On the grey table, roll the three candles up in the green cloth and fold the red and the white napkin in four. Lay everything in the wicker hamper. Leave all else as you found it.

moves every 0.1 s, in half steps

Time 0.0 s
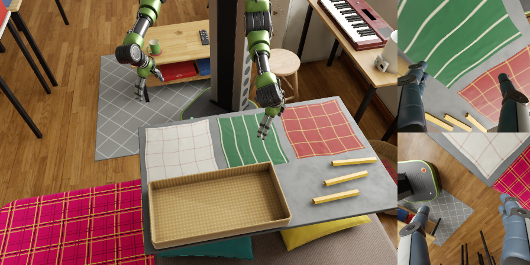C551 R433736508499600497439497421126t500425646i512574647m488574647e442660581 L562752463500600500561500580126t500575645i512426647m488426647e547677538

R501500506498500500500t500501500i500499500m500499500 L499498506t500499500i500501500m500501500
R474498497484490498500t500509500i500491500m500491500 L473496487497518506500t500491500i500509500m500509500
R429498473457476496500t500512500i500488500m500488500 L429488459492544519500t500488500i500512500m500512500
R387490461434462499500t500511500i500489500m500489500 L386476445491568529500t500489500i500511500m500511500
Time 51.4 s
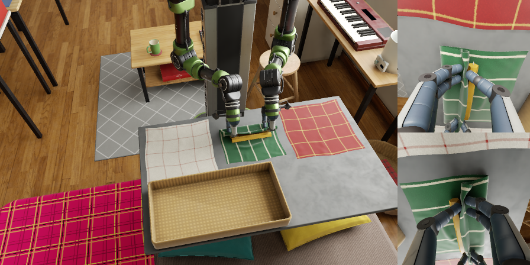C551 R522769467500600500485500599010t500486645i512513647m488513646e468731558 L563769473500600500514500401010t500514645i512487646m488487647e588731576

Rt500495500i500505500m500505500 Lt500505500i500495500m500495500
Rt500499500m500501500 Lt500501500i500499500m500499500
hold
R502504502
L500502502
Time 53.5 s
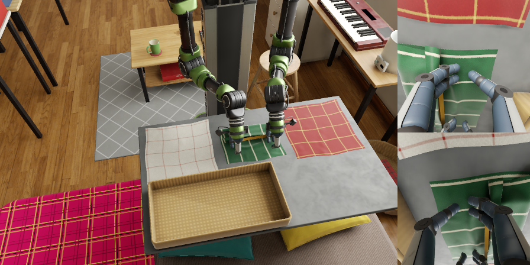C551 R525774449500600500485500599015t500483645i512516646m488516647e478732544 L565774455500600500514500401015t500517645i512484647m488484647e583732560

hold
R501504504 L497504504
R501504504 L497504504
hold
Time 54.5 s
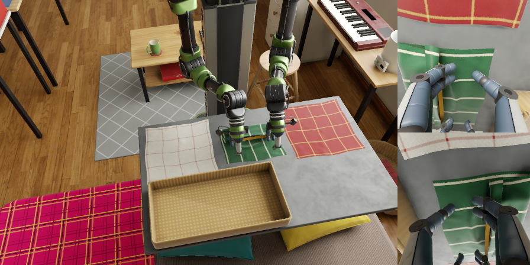C551 R525772448500600500485500599033t500474645i512525646m488524647e479732543 L566772454499600500515500401033t500526646i512476647m488476647e582732559

R494480475t500498500 L514478478i500497500m500497500
R490482472 L518482474
R489486470502500500500 L520488475502500500500
R488490472502500500500 L520490475502500498500
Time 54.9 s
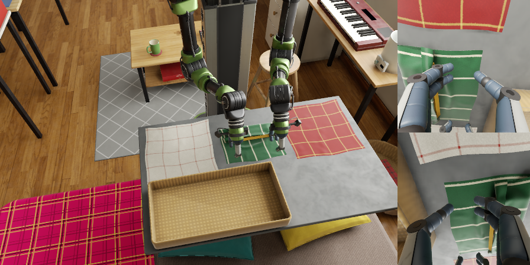C551 R524768443500600502485498599037t500472645i512527646m488527647e481731538 L569768449499600502514502401037t500528646i512473647m488473647e582731553

R491494478502500500500 L515494482
hold
hold
hold
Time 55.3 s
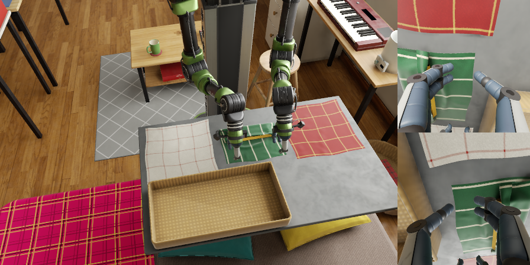C551 R523768440500600503485497599037t500472645i512527646m488527647e482731536 L571767447500600503515503401038t500528646i512473647m488473647e581731550

hold
R501502504
R503506505 L495506503
R510520504 L486520502
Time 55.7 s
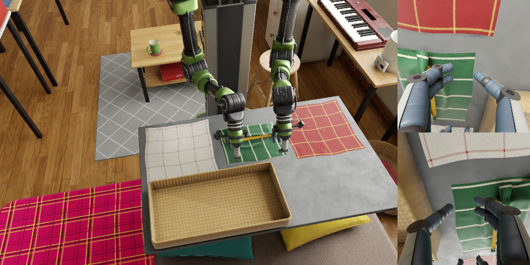C551 R523768440500600503485497599037t500472645i512527646m488527647e482731536 L570768447500600503515503401038t500528646i512473647m488473647e581731551

R518538503 L476536500
R520546503 L474544500
R516544502 L478542499
R510534504 L488532500
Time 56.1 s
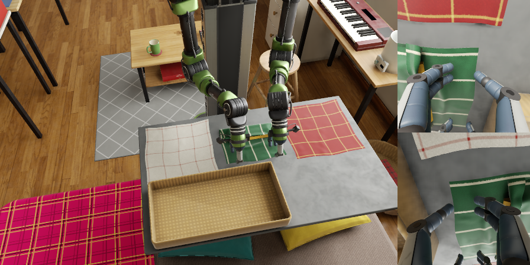C551 R526775440500600503485497599037t500472645i512527646m488527647e482731536 L567774446500600503515503401038t500528646i512473647m488473647e581731551

R503524505t500504500i500496500m500496500 L493524503t500496500i500504500m500505500
R501514506t500505500i500495500m500495500 L497514506t500495500i500505500
R500512510m500495500 L496510510t500495500i500505500m500506500
R498512514t500504500i500495500m500495500 L498510514t500495500i500505500m500506500
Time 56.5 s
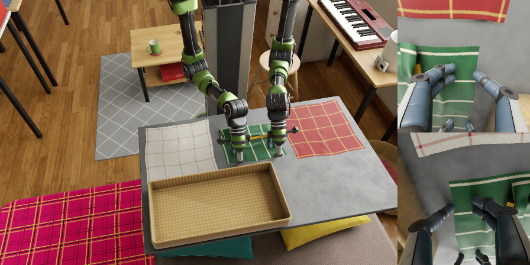C551 R526776440500600502486498599031t500474645i512522646m488522647e482731536 L566776446500600502515502401030t500525645i512478647m488478647e581731551

R498512516t500505500i500495500m500495500 L498510516t500495500i500505500m500506500
R497512518m500495500 L498510516t500495500i500505500m500506500
R497512518i500495500m500495500 L498510516504500501500t500495500i500505500m500506500
R497512518t500505500i500495500m500495500 L498510516t500495500i500505500m500506500
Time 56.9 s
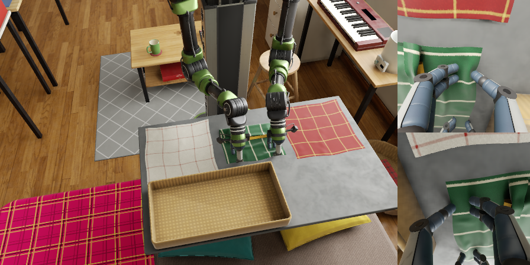C551 R526776441500600501485499599024t500476645i512517646m488517647e481731537 L566776448500600502515502401021t500522646i512483647m488485647e581731552

R497512518m500495500 L498510516t500495500i500505500m500506500
R497512518t500505500i500495500m500495500 L500510516t500495500i500505500m500506500
R497512518t500505500i500495500m500495500 L500510516t500495500i500505500m500506500
R497512518t500505500m500495500 L500510516t500495500i500505500m500506500
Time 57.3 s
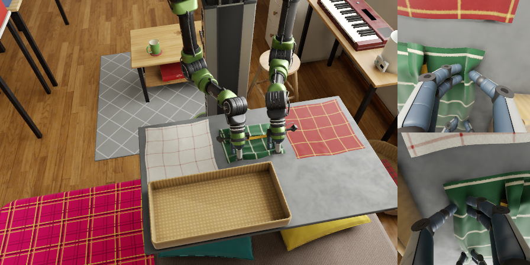C551 R526776443500600501485499599017t500479645i512513646m488512647e481731539 L566776449500600502515502401012t500518646i512488647m488490647e581731554

R496512515t500505500i500495500m500495500 L498510516t500495500i500505500m500506500
R496512515t500505500i500495500m500495500 L498510516t500495500i500505500m500506500
R496512515t500505500i500495500m500495500 L498510516t500495500i500505500m500506500
Rt500505500i500495500m500495500 Lt500495500i500505500
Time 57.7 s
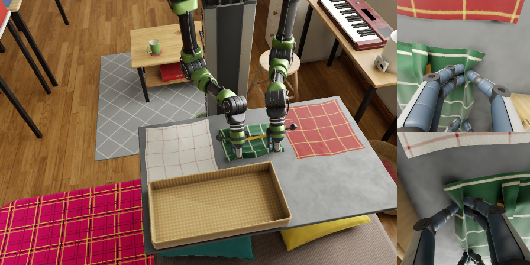C551 R525776444500600501485499599007t500482646i512507647m488506647e480732540 L565776451500600502515503401000t500513645i512494647m488498647e582731555

R498510514t500505500i500495500m500495500 L500508510t500495500i500505500
R497504518t500505500i500495500m500495500 L500502516t500495500i500505500
R496492526t500505500i500495500 L498492524t500495500
R494478538t500505500 L494478536t500494499
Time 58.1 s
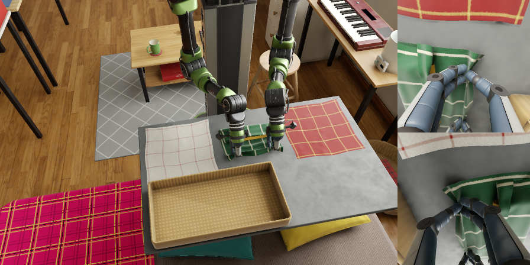C551 R525775447500600503485497599000t500487646i512502647m488501647e479732541 L565775453500600503515503401000t500511647i512498647m488498648e582732556

R493462543t500505500 L494462541t500497499m500502499
R493454547t500506500 L493454547t500492496i500507497m500507497
R493456545t500506499 L493456545t500486493i500512494m500512494
R495470532t500505499 L495472534t500481490i500515492m500515492
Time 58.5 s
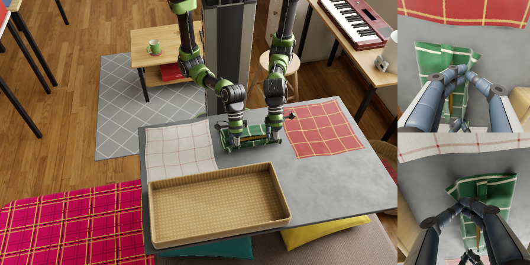C551 R524768454500600503485498599000t500490647i512502648m488502648e477732546 L564768460500600503515503401000t500510646i512498647m488498647e583732561

R497486518t500508496i500494497m500493497 L497486518t500482491
Rt500514493i500489494m500489494
Rt500518490i500485492m500485492
hold
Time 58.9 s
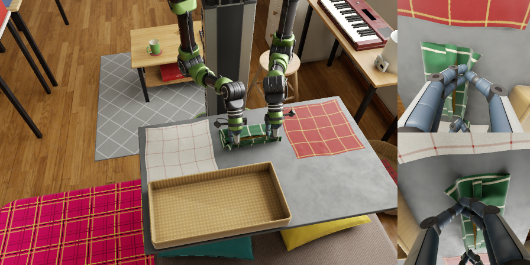C551 R524767455500600503485497599000t500491646i512501647m488501647e476732546 L564766461500600503515504401000t500510646i512498647m488498647e583732562

Rt500517491
hold
R498502512 L498502512
R496500528 L496500526
R495500546 L493500545
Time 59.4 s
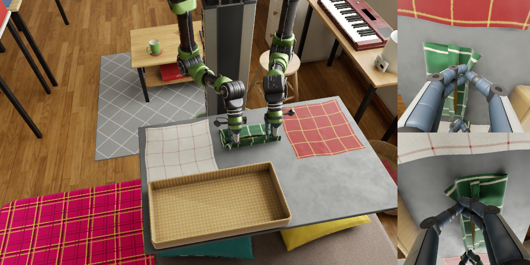C551 R523766457500600503485497599000t500491646i512501647m488501647e476732547 L564766463500600503515503401000t500510646i512498647m488498647e583732563

R492502562 L490502561
R489504571 L489504571
R489508573 L489508573
R489510573 L489510573
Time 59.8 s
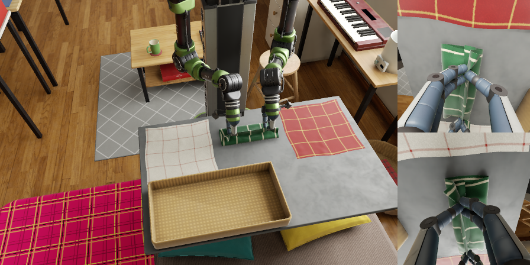C551 R522766466500600503485497599000t500491646i512501647m488501647e470732555 L562766473500600503515503401000t500510646i512498647m488498647e586732572

R491514573 L489514573
R491514567 L489514567
R493514558 L491514557
R494512540 L494512540
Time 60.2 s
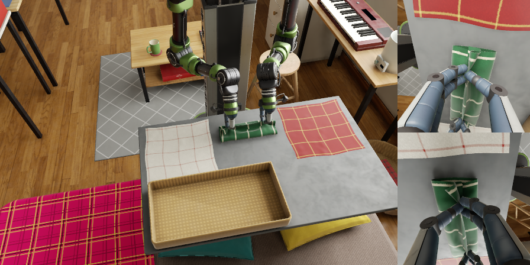C551 R520768478500600503485497599000t500491646i512501647m488501647e463730563 L560768484500600503515503401000t500510646i512498647m488498647e591731581

R496508524
R499506504 L499506504
R504508486 L500506486
R505508481t500515493i500489494m500489494 L501508482t500484492i500512494m500512494
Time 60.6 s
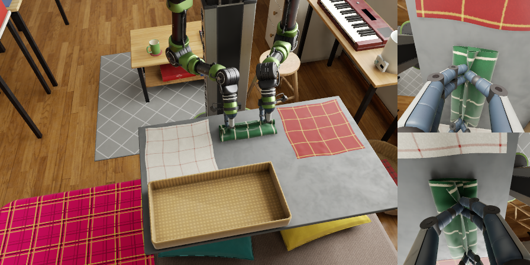C551 R520769478500600503485497599000t500491646i512501647m488501647e462730564 L560769484500600503514503401000t500510646i512498647m488498647e592730583

Rt500506496i500499497m500499497 Lt500493496i500502497m500502497
R501504496t500496499i500510499m500510499 Lt500503499i500490499m500490499
Rt500492500i500512500m500512500 L500502502t500507500i500486500m500486500
Rt500491501i500514501m500514501 Lt500509500i500486500m500486500
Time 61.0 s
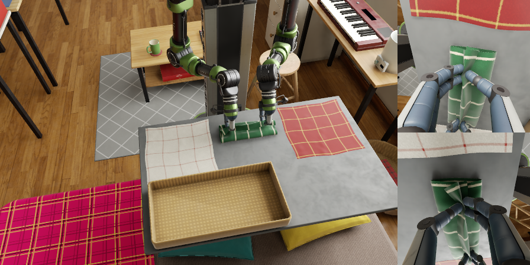C551 R520770476500600503485497599006t500487645i512510646m488510646e464730563 L561770483500600504515504401007t500513645i512490646m488490646e591731581

Rt500494501i500509501m500509501 Lt500506501i500491501m500491501
Ri500504500 Lt500502500i500497500m500497500
Ri500501500m500501500
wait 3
L497504506
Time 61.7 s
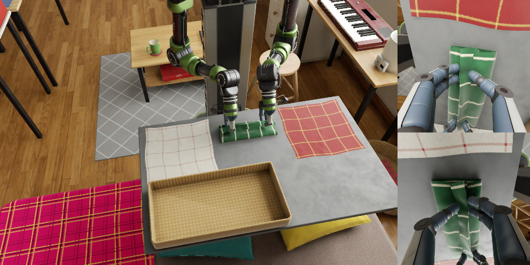C551 R520770476500600503485497599016t500483645i512516646m488516647e464730563 L561769483500600503515504401016t500517645i512484647m488484647e591731581

R500504516 L496504515
R497504534t500501500 L493504533
R494502552 L492502551
R492502562 L490502561
